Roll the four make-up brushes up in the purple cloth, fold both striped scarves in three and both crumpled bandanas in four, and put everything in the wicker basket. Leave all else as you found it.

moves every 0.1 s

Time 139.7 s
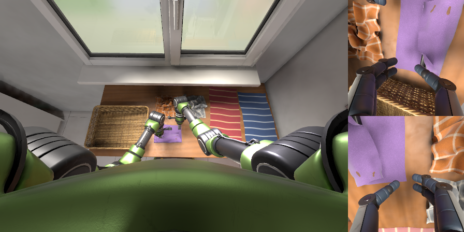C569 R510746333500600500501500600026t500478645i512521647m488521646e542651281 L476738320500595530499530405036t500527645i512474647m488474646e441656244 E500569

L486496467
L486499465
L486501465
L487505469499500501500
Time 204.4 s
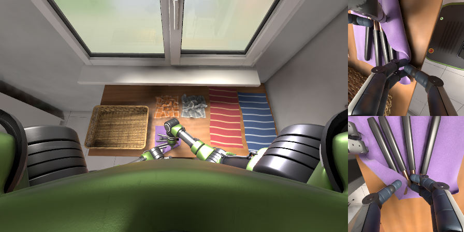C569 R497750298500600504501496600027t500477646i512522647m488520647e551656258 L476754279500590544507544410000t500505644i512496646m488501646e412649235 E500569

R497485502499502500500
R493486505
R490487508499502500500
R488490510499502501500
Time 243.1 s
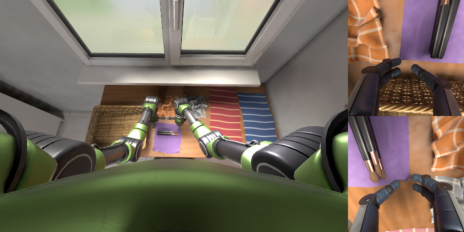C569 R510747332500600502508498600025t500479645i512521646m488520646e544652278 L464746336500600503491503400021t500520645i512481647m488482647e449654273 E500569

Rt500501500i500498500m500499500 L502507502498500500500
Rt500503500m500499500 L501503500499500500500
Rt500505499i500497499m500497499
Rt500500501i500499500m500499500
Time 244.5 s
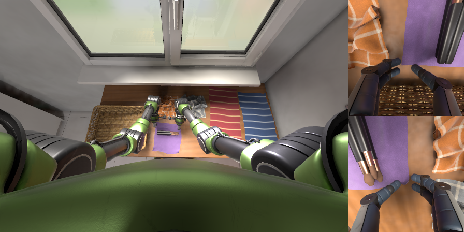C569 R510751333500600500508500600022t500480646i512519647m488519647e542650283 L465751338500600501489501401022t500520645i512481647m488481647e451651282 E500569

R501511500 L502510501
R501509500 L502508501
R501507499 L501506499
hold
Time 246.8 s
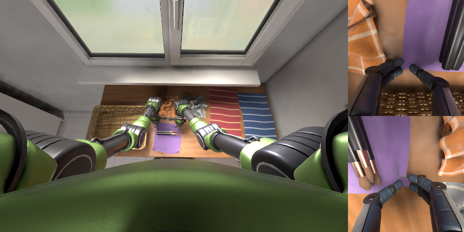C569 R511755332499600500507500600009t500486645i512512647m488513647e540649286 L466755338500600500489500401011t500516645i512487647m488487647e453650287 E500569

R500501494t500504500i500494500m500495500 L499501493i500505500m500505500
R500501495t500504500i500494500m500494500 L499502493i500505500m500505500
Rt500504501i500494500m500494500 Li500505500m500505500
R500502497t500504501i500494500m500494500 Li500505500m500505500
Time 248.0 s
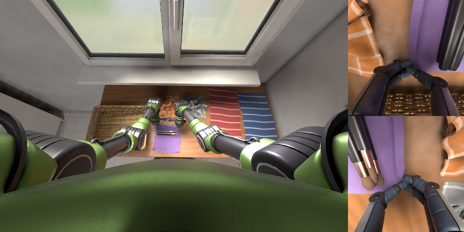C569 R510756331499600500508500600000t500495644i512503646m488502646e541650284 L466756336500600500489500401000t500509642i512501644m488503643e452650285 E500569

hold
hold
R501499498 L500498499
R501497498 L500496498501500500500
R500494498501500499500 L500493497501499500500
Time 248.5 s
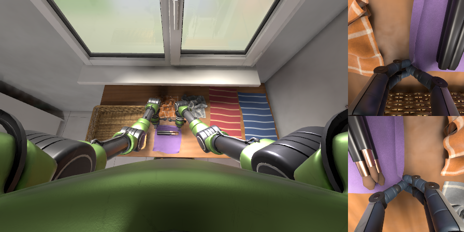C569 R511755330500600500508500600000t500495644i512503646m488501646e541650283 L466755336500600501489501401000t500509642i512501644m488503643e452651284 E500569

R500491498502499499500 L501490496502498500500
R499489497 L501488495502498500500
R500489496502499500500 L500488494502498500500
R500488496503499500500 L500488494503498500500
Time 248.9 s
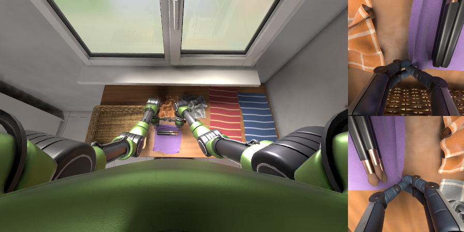C569 R510752330500600502507498600000t500495644i512502646m488501645e543652279 L466752335500600503491503400000t500508642i512501644m488503643e451653278 E500569

R500489496504499500500 L500488493503499500500
R500489494 L500488492503499500500
R500490493504500500500 L500488491504500500500
R500490492504500500500 L500489490504500500500
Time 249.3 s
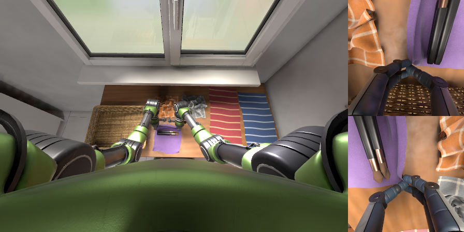C569 R510748328500600507506493600000t500496644i512502646m488501645e545654273 L466748332500600507492507401000t500508642i512501644m488503643e449655271 E500569

R500491491504500500500 L500490490504500500500
R500491490504500500500 L500490490504500500500
R500491490505500500500 L501491489505500500500
R500492489505500500500 L501491488505500500500
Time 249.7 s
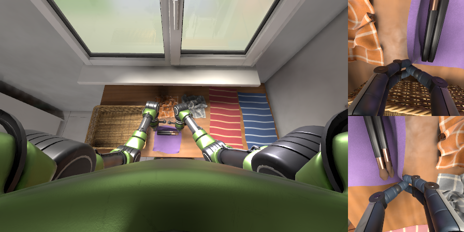C569 R510745326500599511506489599000t500496644i512502646m488501646e548655266 L466745330500599511492511401000t500509642i512501644m488503643e447656263 E500569

R500492489506500500500 L500492487505500500500
R500494489505500500500 L500493487505500500500
R500495488505500500500 L500495486506500500500
R500497488506500500500 L500497486506500500500
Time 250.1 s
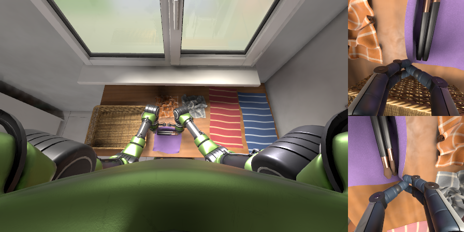C569 R510743323501599517506483598000t500496644i512502646m488501646e551656260 L466742326500598517492517402000t500509642i512501645m488503643e445656255 E500569

R501499487506500500500 L500499486506500500500
R500499488506500500500 L500499486506500500500
R500499490506500501500i500484492 L500500486506500500500
R500500491505500501500 L500500489505500500500
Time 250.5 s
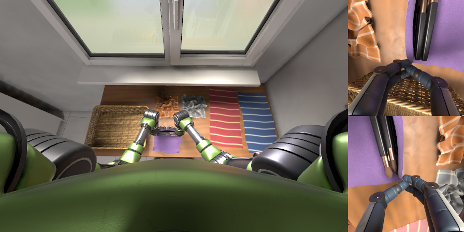C569 R510743319500597525506475597000t500496644i512502646m488502646e554656254 L466742321500597525492525403000t500509642i512501645m488503643e443656247 E500569

R500501492504500500500 L500500492504500500500
L500500495
hold
hold
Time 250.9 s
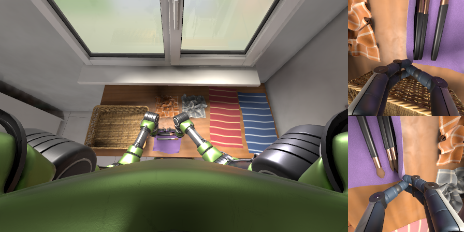C569 R510743318501596528506472596000t500496644i512502646m488501646e556656252 L466742320500596528492528404000t500509642i512501645m488503643e442656244 E500569

hold
hold
hold
hold
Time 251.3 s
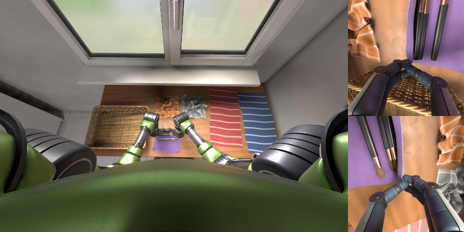C569 R510743318501596527506473596000t500496644i512502646m488501646e556656252 L466742320500596528492528404000t500509642i512501645m488503643e442656244 E500569

hold
hold
hold
hold
hold
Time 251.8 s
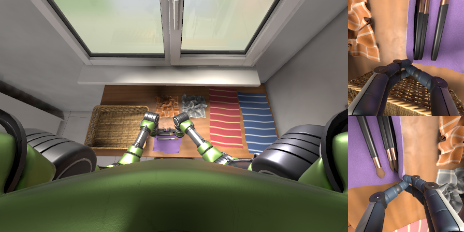C569 R510743318501596527506473596000t500496644i512502646m488501646e556656251 L466742320500596528492528404000t500509642i512501645m488503643e442656244 E500569

hold
hold
hold
hold
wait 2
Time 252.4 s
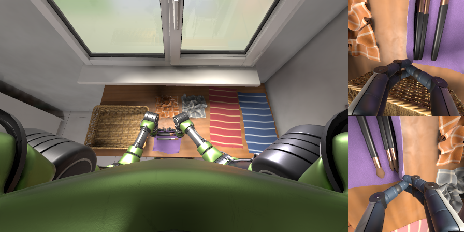C569 R510743318501596528506472596000t500496644i512502646m488501646e556656252 L466742320500596528492528404000t500509642i512501645m488503643e442656244 E500569

hold
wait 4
R500500498501500500500 L500500498501500500500
R500500497502500500500 L500501497502500500500
R500501496503499500500 L500502495504499500500
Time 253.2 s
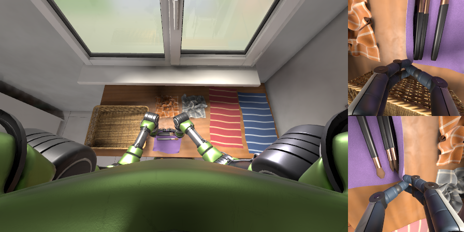C569 R510743318501596528506472596000t500497643i512502646m488501646e556656251 L466742320500596528492528404000t500509642i512501645m488503643e441656243 E500569

R500501495505499500500 L500502493505499499500
R500502494506499500500 L500503492506499499500
R501502494507499500500 L500503492506499499500
R500503494507499500500 L500504492507499500500
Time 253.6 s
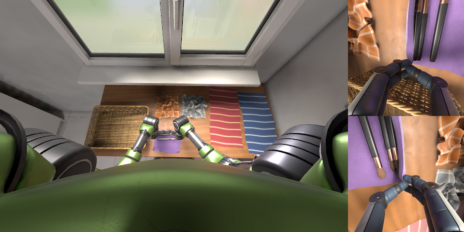C569 R510744316500594534504466594000t500497644i512502646m488501646e559656248 L466744318500594534494534406000t500509642i512501645m488503643e440655239 E500569

R501504494507500500500 L500504492507500500500
R500504494507500500500 L500505492507500500500
R500504494507500500500 L500505493507500500500
R500504494508500500500 L500505493508500500500
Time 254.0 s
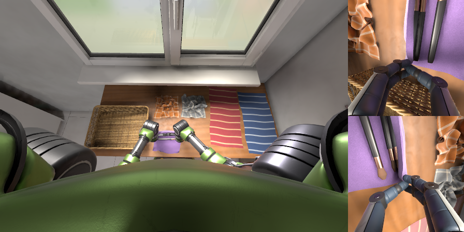C569 R510745315501591541504459591000t500497644i512501646m488501646e561656245 L466745316500591541494541409000t500509642i512501645m488503643e437654234 E500569

R500504494508500500500 L500505494508500500500
R500503495507500500500 L500504495507500500500
R500503496505500500500 L500503496505500500500
L500502497
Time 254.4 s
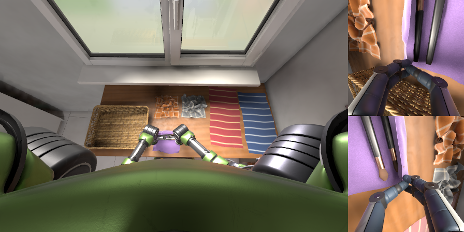C568 R510746313501587549504451587000t500497644i512501646m488501645e564655243 L466747314500587549494549413000t500509642i512501645m488503643e435653231 E500569

hold
hold
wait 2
Rt500515491i500486492m500488493 Lt500488495i500511495m500508496
Rt500506496i500496496m500498497 Lt500495498i500501498m500498499
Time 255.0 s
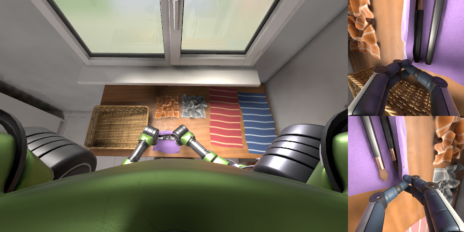C568 R510747313501587550504450587000t500497644i512501646m488501645e564655243 L466747314500587550494550413000t500509642i512501645m488503644e434653230 E500569

Rt500492500i500510499m500511500 Lt500505502i500488501m500485502
Rt500485502i500516501m500517501 Lt500510503i500482501m500482502
Rt500483503i500516501m500517502 Lt500511503i500483502m500483503
Ri500511501 Lt500507502
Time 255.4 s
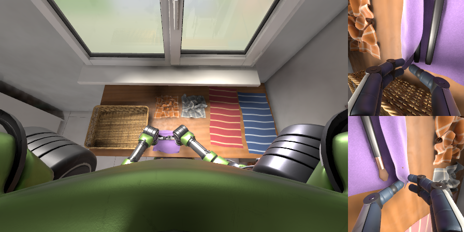C568 R510747313501587550504450587013t500484645i512515646m488515646e564655243 L466747314500587550494550413012t500516645i512487646m488487646e434653230 E500569

Rt500496501i500504501m500504501
hold
Ri500499500m500499500
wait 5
R501498499 L500498500
R502495499499500500500 L499496500499500500500
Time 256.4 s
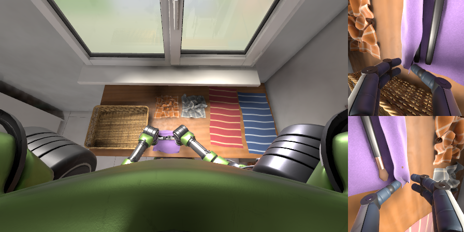C568 R510747313501587550504450587021t500480646i512518647m488518647e565655243 L466747314500587550494550413020t500519645i512482646m488482647e434653230 E500569

R503492499498500500500 L498493500498500500500
R504490499496500500500 L496490500496500500500
R504488499493500500500 L495488499493500500500
R506488499490500500500 L494487499490499499500
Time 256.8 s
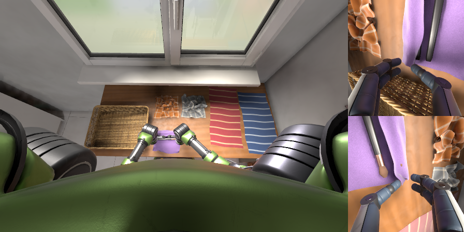C568 R511744313501589546504454589021t500480646i512518647m488518647e565655242 L464744314500589546494546411020t500519645i512482646m488482647e435653230 E500569

R505487499488500500500 L494487498488499499500
R506488499487500500500 L494488498487498499500
R504489497487499500500 L494489496487498500500
R503491495487499500500 L495490494487498500500
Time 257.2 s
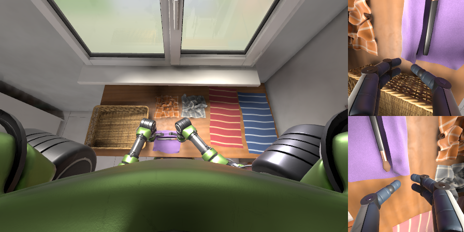C568 R513740312501594534504466594021t500480646i512518647m488518647e562656244 L463740313501594535496535406020t500519645i512482646m488482647e438654233 E500569

R503493494489499499500 L496492494489499500500
R502494495491499499500 L498494495491499500500
L499497496
L499499498497500500500
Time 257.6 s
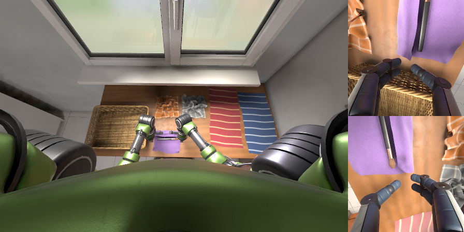C569 R514738310500598522503478597021t500480646i512518647m488518647e560656246 L461738311500597523497523403020t500519645i512482646m488482647e440655236 E500569

R500500498499500500500
hold
L500499499
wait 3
R501499496 L503500500t500509500i500492500m500491500
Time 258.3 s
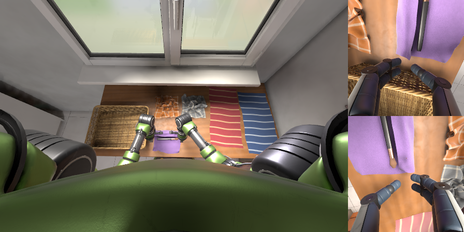C569 R514738310501598521502479598021t500480646i512518647m488518647e559656246 L461738311501598521497521402020t500519645i512482646m488482647e440655236 E500569

R503498492 L505500500499500500500t500517500i500483500m500483500
R505498486501501500500 L510500501497500500500t500524500i500476500m500476500
R506498481 L513499501496500500500t500526500i500473500m500473500
R506498478 L517499502496500500500t500522500i500477500m500477500
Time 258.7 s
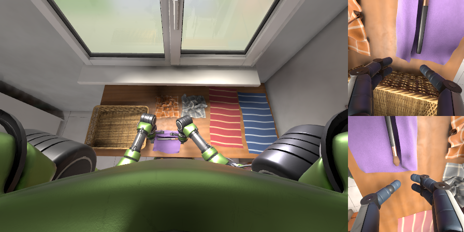C569 R515737306501598521503479598021t500480646i512518647m488518647e562656243 L464738311500598518497518402066t500543646i512459647m488459647e441655239 E500569

R505499476501501501500 L519500503495500500500m500486499
R503500475502501501500 L521501503495500500500
R501501474502501500500 L523502504494500500500
R501502474502501500500 L525505504494500500500
